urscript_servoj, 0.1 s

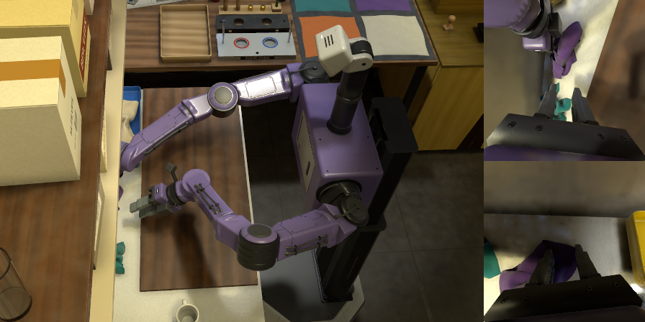R joints 89 -5 67 29 -79 -42 -140, 789 -7 10, 67 18 -72, 26 -97 0, 42. L joints 113 28 56 108 21 70 -7, 619 83 64, 82 -1 -57, -57 1 -82, 31. Torso joints 743. Base. Camera 493 979 1540, -11 -58 -81, -99 10 6
servoj([1.5490, -0.0808, 1.1615, 0.5109, -1.3774, -0.7395, -2.4470]) # right
rq_move(142) # right
servoj([1.9689, 0.4932, 0.9836, 1.8887, 0.3679, 1.2176, -0.1187]) # left
rq_move(172) # left
set_torso([0.743])
set_base([0.000, 0.000, 0.0000])

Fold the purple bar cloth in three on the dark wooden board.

servoj([1.5410, -0.0865, 1.1657, 0.4938, -1.3727, -0.7372, -2.4625]) # right
rq_move(153) # right
servoj([1.9675, 0.4929, 0.9840, 1.8856, 0.3696, 1.2152, -0.1199]) # left
set_base([0.000, 0.000, -0.0005])
